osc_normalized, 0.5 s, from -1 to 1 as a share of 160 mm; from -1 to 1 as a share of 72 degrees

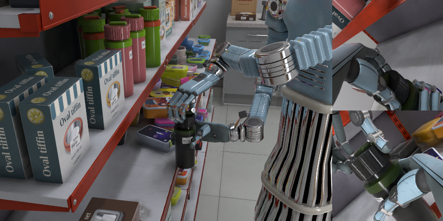R 465 -139 111, 90 37 -21, 38 -92 1, 65, tips 16 50 129, 25 130 127, 6 132 127, -12 135 123, -28 135 106. L 449 -161 195, 1 5 -100, -99 -10 -2, 62, tips 16 -52 129, 25 -129 128, 6 -131 127, -11 -124 122, -28 -127 107. Camera 964 742 695, -40 -81 -42, -89 45 -1

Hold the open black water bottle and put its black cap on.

[0.000, 0.000, 0.000, 0.000, 0.000, 0.000, 0.08, 0.000, 0.000, 0.000, 0.000, 0.000, 0.000, 0.000, 0.000, 0.000, 0.000, 0.000, 0.000, 0.000, 0.000, 0.000, 0.002, 0.002, -0.034, 0.003, -0.008, 0.000, 0.14, 0.000, 0.000, 0.000, 0.000, 0.000, 0.000, 0.000, 0.000, 0.000, 0.000, 0.000, 0.000, 0.000, 0.000, 0.000]
